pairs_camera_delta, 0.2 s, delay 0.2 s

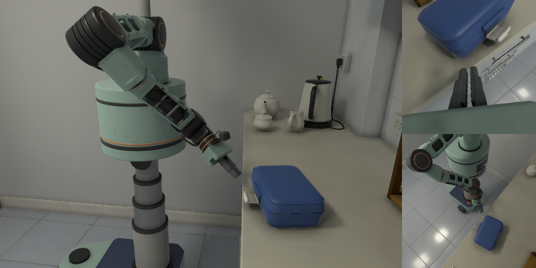R 118 132 873, 64 71 -28, -61 25 -75, 6. Camera 431, 0 -95 -32

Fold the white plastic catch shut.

position x=-24 y=+44 z=-74 rotation rx=+0.8 ry=-5.1 rz=-0.9 grip=-6
